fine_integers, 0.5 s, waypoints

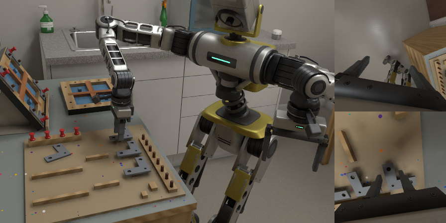R 375 -224 41, 6 -3 -100, -45 -89 0, 46. L 330 369 204, 0 0 -100, 42 -91 0, 110. Base. Camera 1069 597 671, -68 -58 -45, -67 74 6
37464,-22424,4103,30373,-7246,967,4605,32974,36937,20387,-30660,-6809,19,11000,0,0,0

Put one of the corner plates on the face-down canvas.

37465,-22430,3555,30382,-7241,1001,605,32955,36944,20390,-30661,-6810,17,11000,-9,-5,1
